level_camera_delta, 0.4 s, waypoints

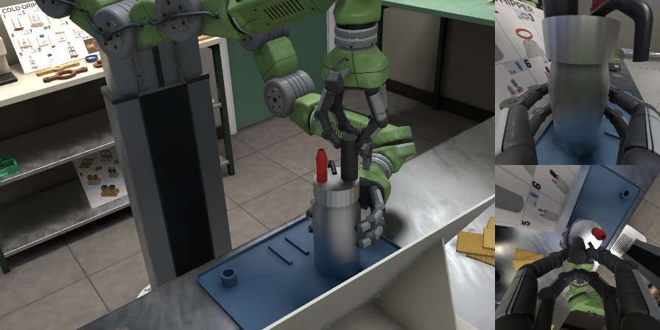R 132 389 727, 0 100 0, -87 0 49, 20, tips 18 -17 146, 18 19 146, -18 6 145, -18 -4 146. L 102 549 711, -56 14 -82, -82 0 57, 72, tips 19 45 146, 18 -43 146, -18 -43 147, -18 46 147. Base. Camera 638, -5 50 86, 100 9 0

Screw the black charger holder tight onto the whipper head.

R508499490500588500485t500526487i500464480m500466477r500534475 L500500500500500500485t500482498i501529494m501529495r501472497 B500500500
